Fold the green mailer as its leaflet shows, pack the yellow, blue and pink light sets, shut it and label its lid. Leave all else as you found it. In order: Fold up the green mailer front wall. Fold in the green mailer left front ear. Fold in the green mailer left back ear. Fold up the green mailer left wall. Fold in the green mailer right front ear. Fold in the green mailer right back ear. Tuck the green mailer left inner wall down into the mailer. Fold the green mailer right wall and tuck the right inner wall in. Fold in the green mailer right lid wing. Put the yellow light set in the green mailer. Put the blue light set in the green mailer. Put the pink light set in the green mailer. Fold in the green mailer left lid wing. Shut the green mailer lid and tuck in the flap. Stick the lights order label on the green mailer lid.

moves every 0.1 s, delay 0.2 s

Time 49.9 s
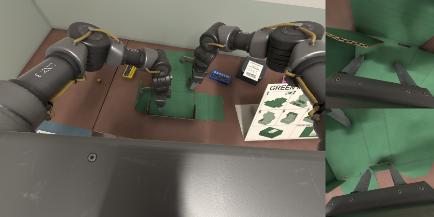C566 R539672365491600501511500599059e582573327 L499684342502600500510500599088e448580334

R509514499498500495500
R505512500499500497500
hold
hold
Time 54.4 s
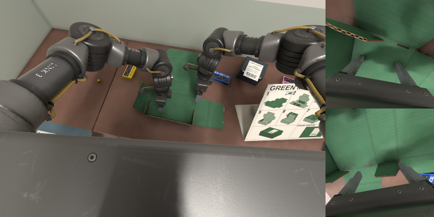C566 R545673353499600497522503598106e589575325 L499684341501600500512500599089e449580334

R498505497499500500500
R498499494498500501500
R498497492497500501500
R497496491496500501500
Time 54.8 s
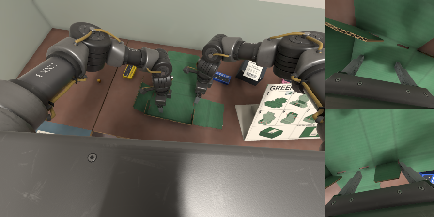C566 R545677353500600501524499597107e589577324 L499684341501600500513500599089e449580334

R497496491
R497495491495499501500 L499512501
R497494490494499501500
R497493490494499501500e500493502
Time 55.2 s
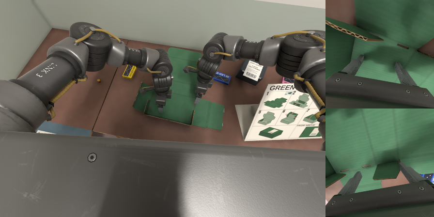C566 R545675351500600499524501597107e590576324 L499684341501600500513500599089e449580334

R497493488494500501500
R496493487493500502500
R496494486492500502500
R497497489
